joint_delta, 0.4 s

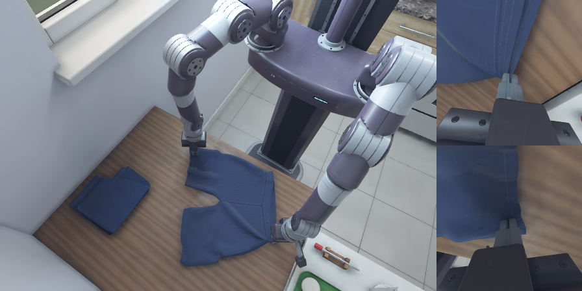R joints 14 81 10 97 -3 -8 -46, 365 -264 15, 0 1 -100, 57 -82 -1, 3. L joints 3 63 59 34 19 22 -166, 484 188 30, 8 -11 -99, -57 81 -14, 2. Torso joints 879. Base. Camera 752 96 957, -43 -27 -86, -58 82 3

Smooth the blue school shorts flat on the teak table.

R500454506539511502489503 L504497504501502499494523 B500500500
